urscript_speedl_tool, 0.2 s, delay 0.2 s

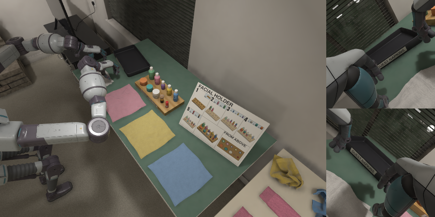R -384 988 1064, 15 98 10, 67 -17 72, 40, tips 22 28 153, 30 89 154, 6 88 155. L -501 993 1229, 14 98 11, -87 17 -45, 40, tips 21 -27 153, 30 -88 154, 6 -88 155. Base. Camera 1054, -1 80 60, 100 1 0

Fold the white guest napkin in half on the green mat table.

speedl(in_tool([0.008, 0.029, 0.056, 0.00, 0.00, 0.00]), a=5) # right
rq_move(168) # right
set_thumb([0.000, 0.000, 0.000]) # right
set_index([0.000, 0.000, 0.000]) # right
set_middle([0.000, 0.000, 0.000]) # right
speedl(in_tool([0.001, 0.004, 0.052, 0.00, 0.00, 0.00]), a=5) # left
rq_move(168) # left
set_thumb([0.000, 0.000, 0.000]) # left
set_index([0.000, 0.000, 0.000]) # left
set_middle([0.000, 0.000, 0.000]) # left
set_base([0.000, 0.000, 0.00])
